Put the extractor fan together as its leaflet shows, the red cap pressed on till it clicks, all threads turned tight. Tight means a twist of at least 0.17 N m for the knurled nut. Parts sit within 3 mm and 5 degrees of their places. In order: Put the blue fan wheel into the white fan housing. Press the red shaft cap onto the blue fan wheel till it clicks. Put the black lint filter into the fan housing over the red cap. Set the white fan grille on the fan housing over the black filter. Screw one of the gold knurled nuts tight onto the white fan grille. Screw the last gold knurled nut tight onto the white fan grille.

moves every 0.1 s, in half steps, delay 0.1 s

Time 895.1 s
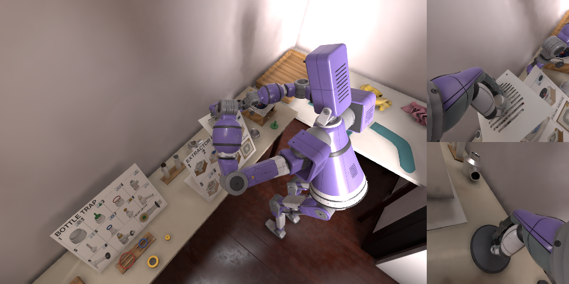C555 R522806500500600500400500506010t515532624i524557625m506557625r490540565e620753514 L500730439500600500542500409024t515475624i524437625m506435625r490457556e512723355

R500480500t502514496i499493498r500500497
R500456500t501512496i498492497r500500497
R500430500i498491497m500494498r500500497e498462514 Lt503486497i498506499
R500410500r500500497e496450516
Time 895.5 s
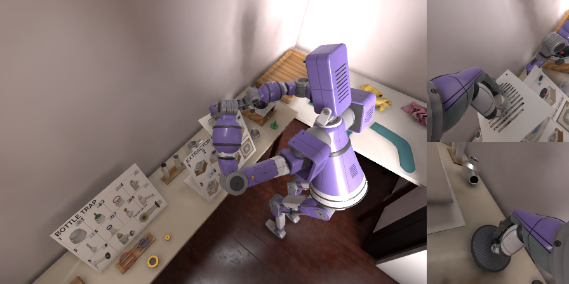C555 R522801500500600500400500506008t515534624i524558625m505556625r490540561e620751515 L500730439500600500542500409024t515475624i524437625m506435625r490457556e512723355

R500394500e495444514
R503390500r500501497e495444511
R519394509e509448517 Lt500487497i499508498
R539408520e530456523
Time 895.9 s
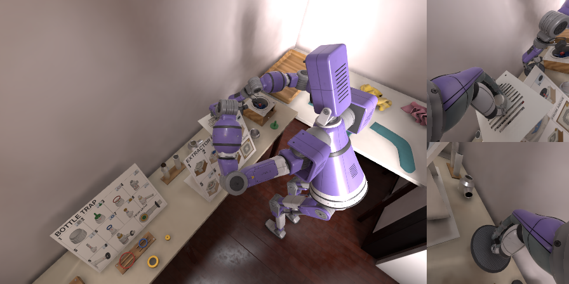C555 R523779500500600500400500506008t515534624i524557625m506556625r490541558e619740518 L500730439500600500542500409024t517475624i523436626m506435625r490457556e512723355

R569440537t501513496r500501499e563474532
R591478547e586492534
R602504552e604506532
R605512552e608508525
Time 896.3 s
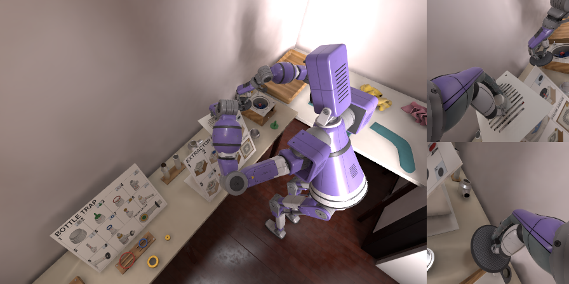C555 R537769507499600500400499506008t515534624i524557625m506556625r490542556e630734524 L500730439500600500541500409024t516475624i523436626m506435625r490457556e512723355

R605514552
R601514551499498499500
R589520545 Lt499487497i499508497
R568526536
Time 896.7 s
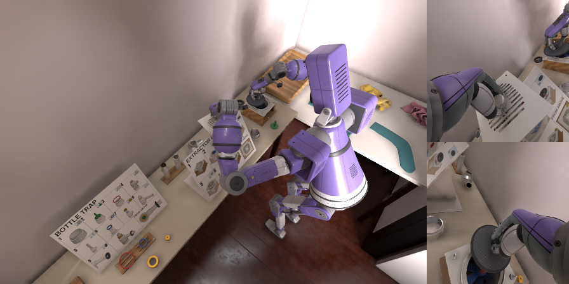C555 R558771518499600500400499505008t515534624i524557625m506556625r490542556e653736528 L500730439500600500542500409024t516475624i523436626m506435625r490457556e512723355

R540534521
R514536508
R501524501
hold
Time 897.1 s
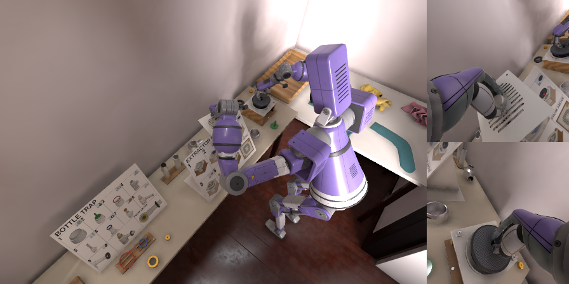C555 R566778522500600500400500505008t515534624i524557625m506556625r490542556e664739527 L500730439500600500542500409024t514475624i524437625m506435625r490457556e512723355

hold
hold
R500512500
R500524500
R501526499
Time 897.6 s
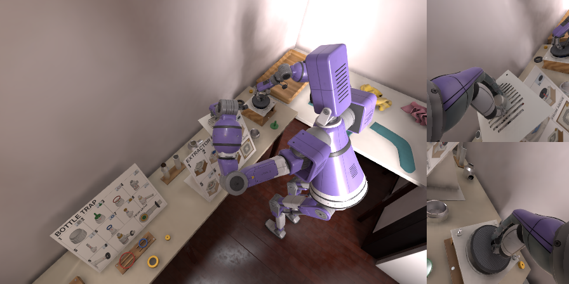C555 R566780522500600500400500505008t515534624i524557625m506556625r490542556e664739527 L500730439500600500542500409024t514475624i524437625m506435625r490457556e512723355

R501520499
R500514500
R500512500
R499510499
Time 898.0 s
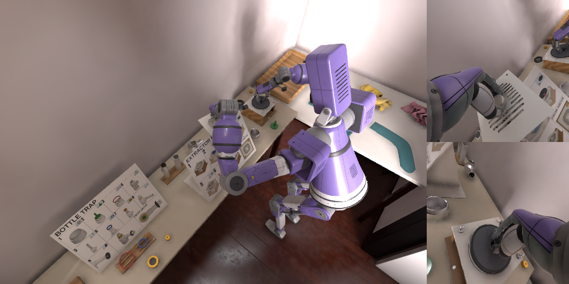C555 R566784522500600500400500505008t515534624i524557625m506556625r490542556e664741526 L500730439500600500542500409024t514475624i524437625m506435625r490457556e512723355

hold
Lt502487497i499506498
hold
Rt501510497i498493497m500497498r500501500
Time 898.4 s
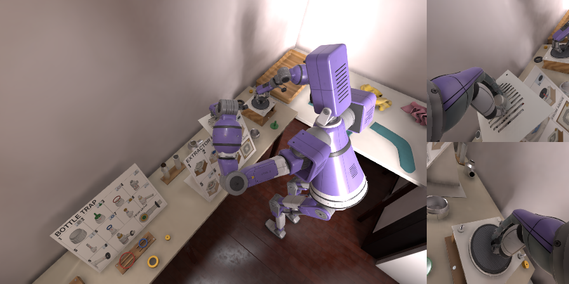C555 R565785522500600500400500505008t515534624i524557625m506556625r490542556e664742526 L500730439500600500542500409024t515475624i524437625m506435625r490457556e512723355

Rt500503499i499498499m500499499r500501500
Rt500499500i500501500m500501500r500499500
Rt500499500i500501500m500501500r500499500
R501496501t500498500i500502500m500502500
R500480500t500498500i500502500m500503500e500484503
R501458501t500494500i500507500m500508500r500500502
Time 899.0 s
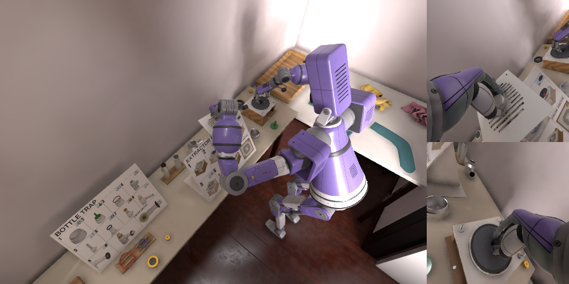C555 R566784522500600500400500505013t515531624i524560625m506558625r490542556e664742526 L500730439500600500542500409024t515475624i524437625m506435625r490457556e512723355

R511432505500504500500t500494500i500508500m500509500r500499505
R527416509500508500500t500496500r500498506
R549414518500514500500t500499500r500499506
R569420526500520500500r500499505
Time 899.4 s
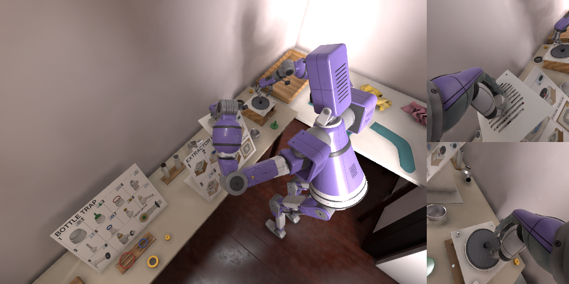C555 R569770523500600500400500509027t515525624i524567625m506567625r490540562e666736527 L500730439500600500542500409024t515475624i524437625m506435625r490457556e512723355

R580424531500524500500r500500503
R583422531500526500500
R582424530499526499500r500500501
R582426530499524499500
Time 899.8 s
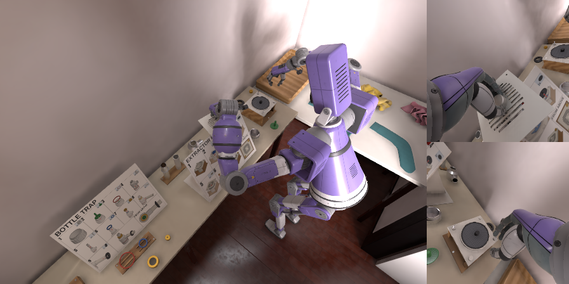C555 R586754529499600500403499526027t515526624i524568625m506567625r490540565e679729525 L500730439500600500542500409024t515475624i524437625m506435625r490457556e512723355

R583424531499524499500
R583424531501524499500
R575432529501524499500
R566440526499520499500
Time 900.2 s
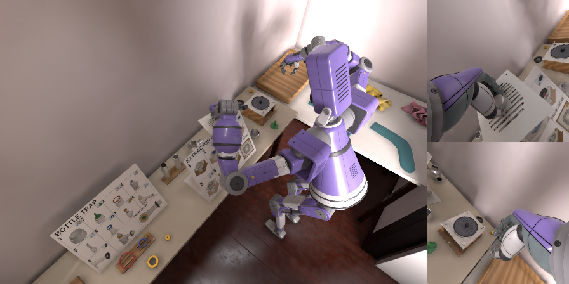C555 R602738535499600500409499542027t515526624i524568625m506567625r490540566e691723520 L500730439500600500542500409024t515475624i524437625m506435625r490457556e512723355

R549456518499514499500
R533470512500510500500
R517484508
hold
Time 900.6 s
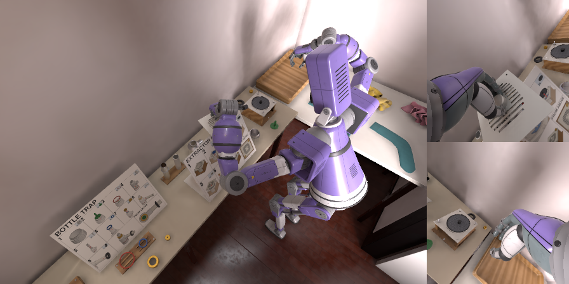C555 R612730539499600500414499551027t515526624i524568625m506567625r490540566e696721517 L500730439500600500542500409024t515475624i524437625m506435625r490457556e512723355

R500500500500500497500
hold
hold
L519500509500498500500
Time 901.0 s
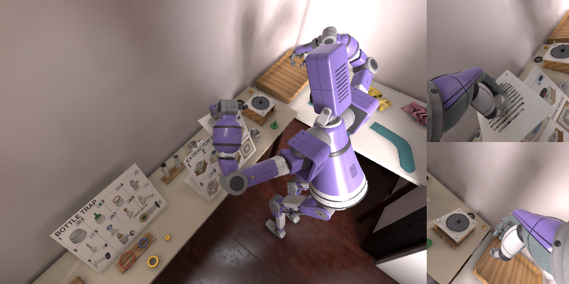C555 R612730539500600500414500551027t515526624i524568625m506567625r490540566e695721517 L500730439500600500542500409024t515475624i524437625m506435625r490457556e512723355

L539502523500496500500
L565504539500494500500
L582506550500492500500
L591506558500490500500
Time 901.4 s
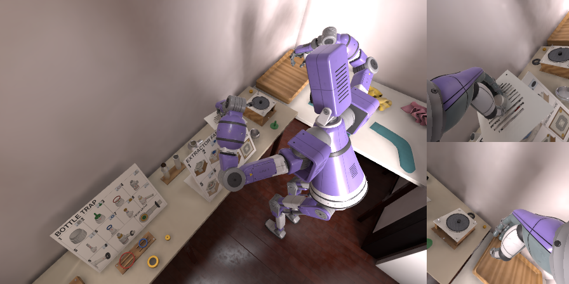C555 R612730539500600500414500551027t515526624i524568625m506567625r490540566e695721517 L509730445500600500544500410024t515475624i524437625m506435625r490457556e510723359

L594508566500490500500
L589508578500490500500
L581508587500490500500e493478622
Re506494497 L570506595501490499500e504462616
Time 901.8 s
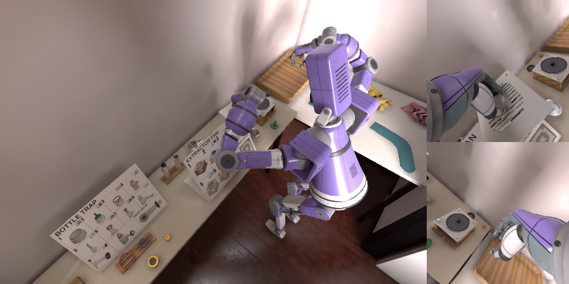C555 R612730539500600500414500551027t515526624i524568625m506567625r490540566e695721517 L528732459500600500551500414024t515475624i524437625m506435625r490457556e506722379

L557506600500490500500e513462611
L546506606500492500500e523464610
L538508615500492500500e530462602
L528514614501492499500
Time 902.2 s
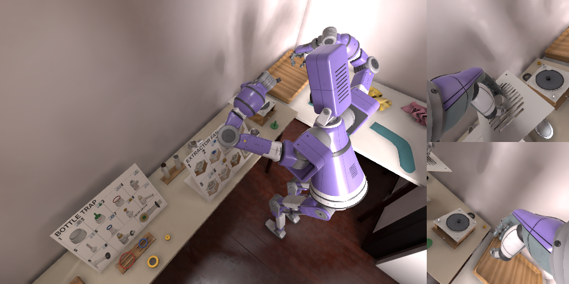C555 R612730539500600500414500551027t515526624i524568625m506567625r490540566e696720517 L539733480500600499557499418024t515475624i524437625m506435625r490457556e508714403

L525524608503492500500
L523550593503492500500
L517578576
L509604546e508550527
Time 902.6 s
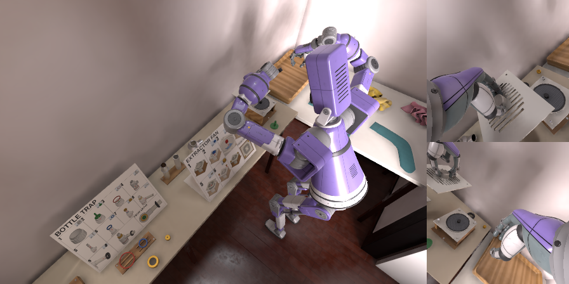C555 R612730539500600500414500551027t515526624i524568625m506567625r490540566e696720517 L545741501500600499561499421024t515475624i524437625m506435625r490457556e515713422

L502610518e499556507
L499608504t500487496e493556493
L497598500501498499500e494554492
L499570499e498548496
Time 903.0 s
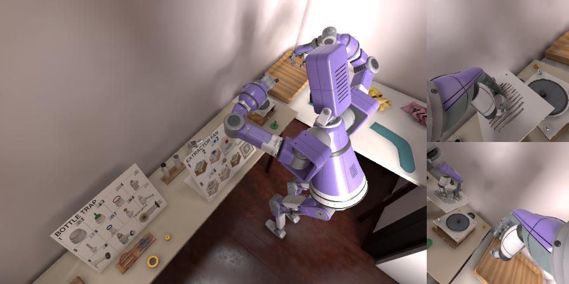C555 R612730539500600500414500551027t515526624i524568625m506567625r490540566e696720517 L545762506500600500561500421024t515475624i524437625m506435625r490457556e516723425

L501552499500500500500e500542497
L500524500
hold
hold
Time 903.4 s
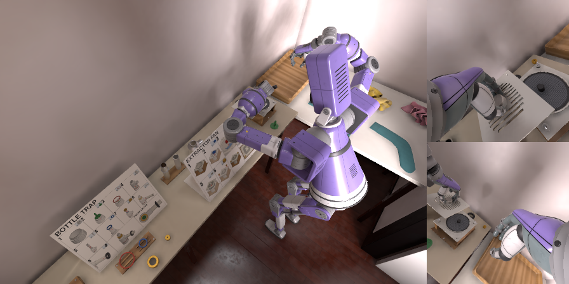C555 R612730539500600500414500551027t515526624i524568625m506567625r490540566e696720517 L545771506500600500562500421024t514475624i524437625m506435625r490457556e516731425

hold
L516502512
L533504526500498500500
L554508542
L565510553
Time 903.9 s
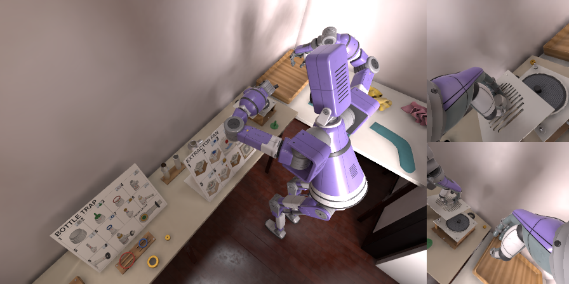C555 R612730539500600500414500551027t515526624i524568625m506567625r490540566e696720517 L548772508500600500562500422024t514475624i524437625m506435625r490457556e518732428

L573512557501498501500e557500570
L568512553e559498563
L548514539
L531518526500500500500
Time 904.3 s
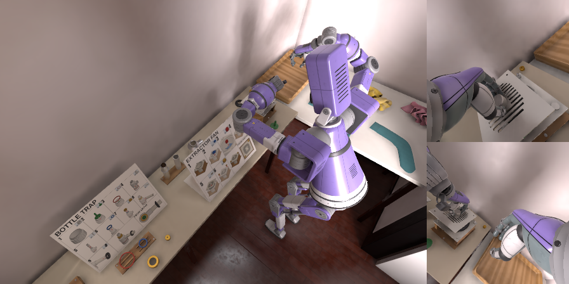C555 R612730539500600500414500551027t515526624i524568625m506567625r490540566e696720517 L562774519500600500563500423024t514475624i524437625m506435625r490457556e529732441

L512516511
hold
hold
hold
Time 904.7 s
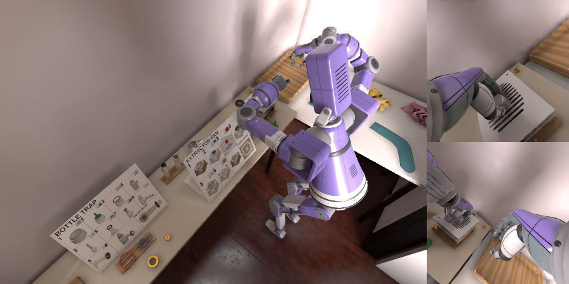C555 R612730539500600500414500551027t515526624i524568625m506567625r490540566e696720517 L566777522500600500563500423024t514475624i524437625m506435625r490457556e533733445

L500502500
L500506500
L500508500
L500508500
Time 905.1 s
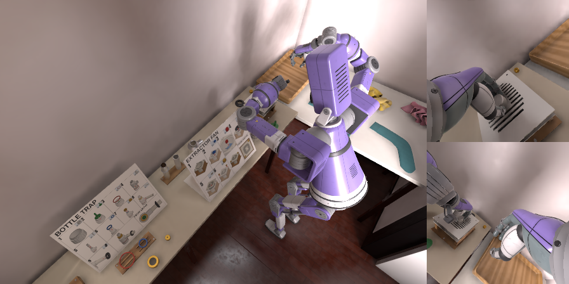C555 R612730539500600500414500551027t515526624i524568625m506567625r490540566e696720517 L566778522500600500563500423024t514475624i524437625m506435625r490457556e533734445

L500508500t502487497
L500508500
hold
hold
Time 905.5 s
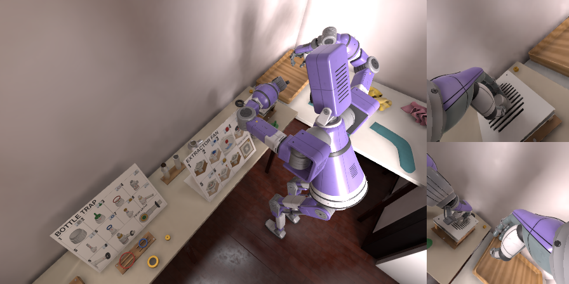C555 R612730539500600500414500551027t515526624i524568625m506567625r490540566e696720517 L566780522500600500563500423024t515475624i524437625m506435625r490457556e533735445

hold
L500506500
L500512500
L500516500
L500516500
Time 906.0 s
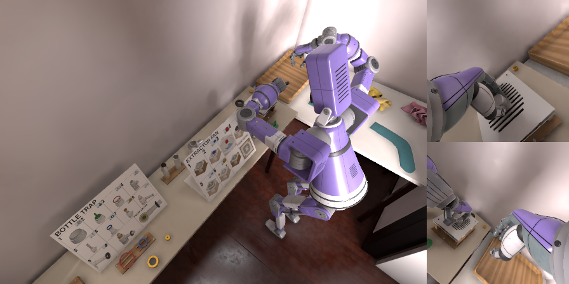C555 R612730539500600500414500551027t515526624i524568625m506567625r490540566e696720517 L566781522500600500563500423024t515475624i524437625m506435625r490457556e533736445

hold
L499504499500498500500
hold
L500500500
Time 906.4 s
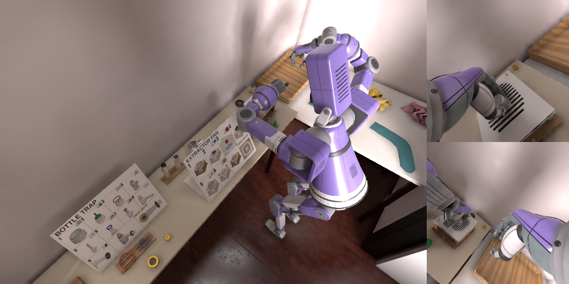C555 R612730539500600500414500551027t515526624i524568625m506567625r490540566e696720517 L566783522500600500564500423024t515475624i524437625m506435625r490457556e533737444

Lt501490498i499505499m500505498
Lt500497500i500502500m500502500
Lt500501500i500499500m500499500
Lt500501500i500499500
L501498499t500501500i500498500m500498500
L500480500t500502500i500497500m500497500
L500456500t500505500i500492500m500492500r500501502
L497428494t500506500i500491500r500501505e492456500
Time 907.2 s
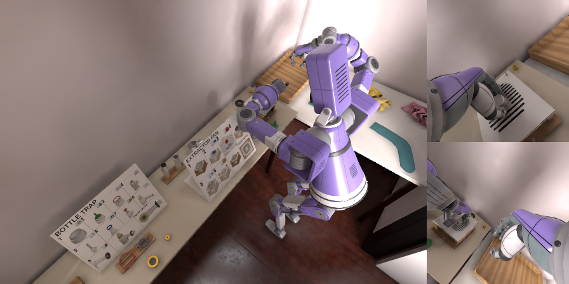C555 R612730539500600500414500551027t515526624i524568625m506567625r490540566e696720517 L566781522500600500564500423030t515478624i524434625m506432625r490457556e533736445

L494410483t500503500r500501505
L485408461m500498500r500501506
L477410437500502500500r500501505e459452462
L469416422r500501504e449436444
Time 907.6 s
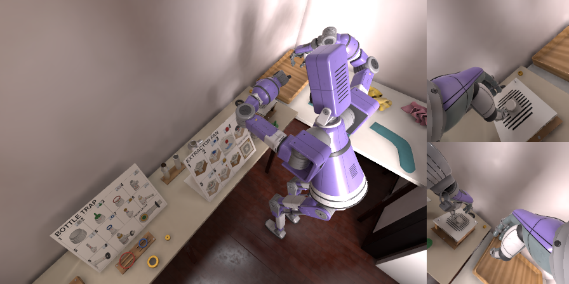C555 R612730539500600500414500551027t515526624i524568625m506567625r490540566e696720517 L564765519500600500564500423042t515482624i524425625m506425625r490459562e530728443

L466420416e451438438
L468422415e457444435
L469428416499502499500e461440428
L462432412e461442416
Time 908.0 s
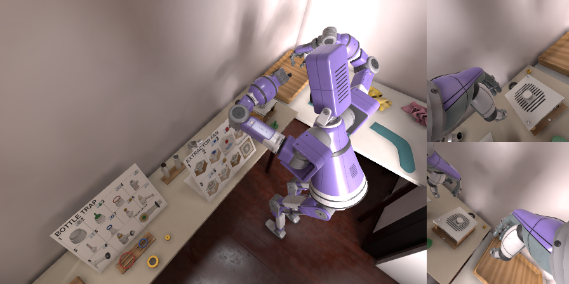C555 R612730539500600500414500551027t515526624i524568625m506567625r490540566e696720517 L558748502500600501563501422042t515482624i524425625m506425625r490460565e520716431

Re499502501 L456438409497500500500e465448409
L450448404497496500500e469458402
L447460404e471474396
L442472401499494499500e471494388
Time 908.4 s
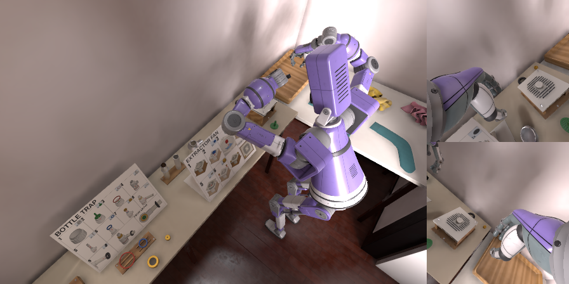C555 R612730539500600500414500551027t515526624i524568625m506567625r490540566e696720517 L550735484499600501563501423042t515482624i524425625m506425625r490460566e513705412

L437484400499494499500
L436492402499494499500
L435498403497492500500
L432500403497492500500
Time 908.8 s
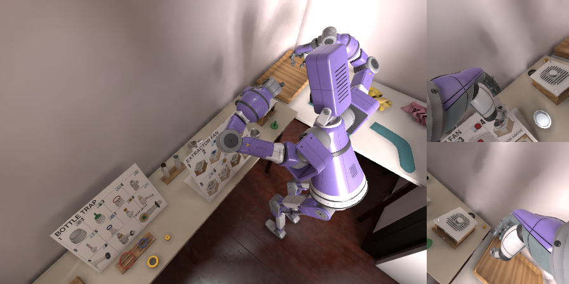C555 R612730539500600500414500551027t515526624i524568625m506567625r490540566e696720517 L537731463500600501566501425042t515482624i524425625m506425625r490460566e508707389

L432502400497492500500
L433502402499492499500
L433500405500490500500
L433500405500486500500
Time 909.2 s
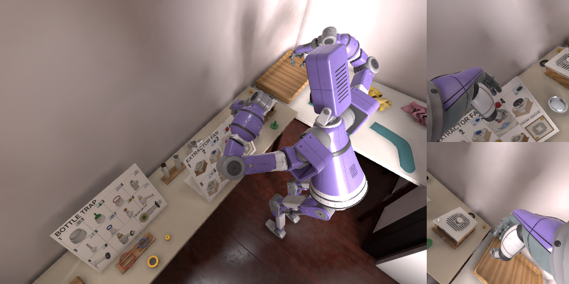C555 R612730539500600500414500551027t515526624i524568625m506567625r490540566e696720517 L523731443500600500570500429042t515482624i524425625m506425625r490460566e510714363

L432502406499482501500
L432502406497480500500
L430502405497476500500
L430504405500472500500
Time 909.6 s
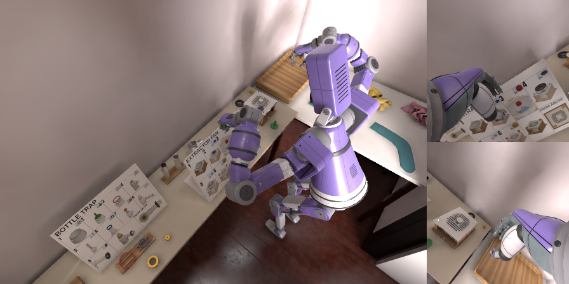C555 R612730539500600500414500551027t515526624i524568625m506567625r490540566e696720517 L510732423500600500578500438042t515482624i524425625m506425625r490460566e519720342

L428506405500468500500
L429506406499466501500e542516455
L429504409499466501500e536518465
L429504409499466501500
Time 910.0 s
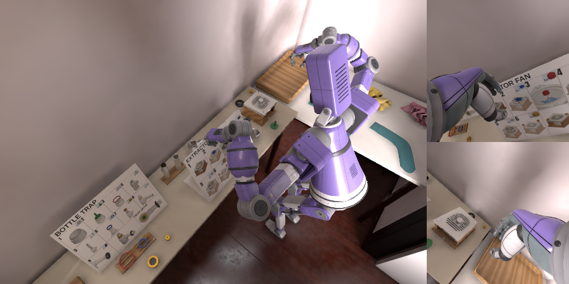C555 R612730539500600500414500551027t515526624i524568625m506567625r490540566e696720517 L495733403500600500590500456042t515482624i524425625m506425625r490460566e530723329

L429506409499466501500
L428506405499464501500
L428506405500464500500
L429512406500464500500e514508488
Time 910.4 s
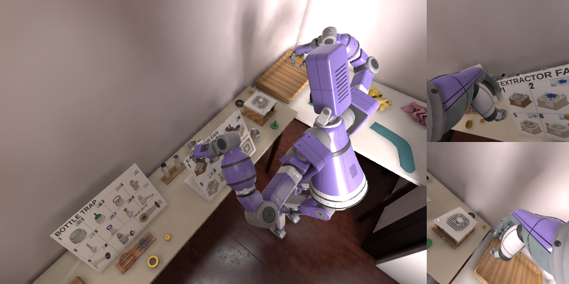C555 R612730539500600500414500551027t515526624i524568625m506567625r490540566e696720517 L480734384500600500598500479042t515482624i524425625m506425625r490460566e536725323

L431518410499464501500
L431528410499464501500
L432538412499464501500
L438544420499466501500
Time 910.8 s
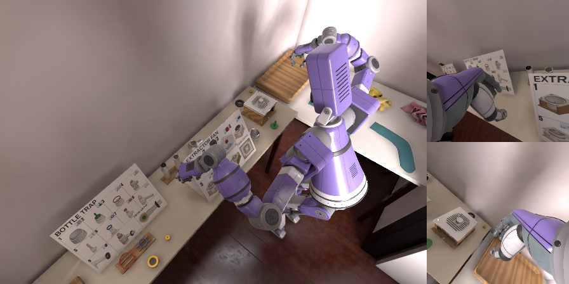C555 R612730539500600500414500551027t515526624i524568625m506567625r490540566e696719517 L466737365501600500600499504042t515482624i524425625m506425625r490460566e539726321

L445546427499470501500
L454542441499474501500
L466530457500480503500
L482516481
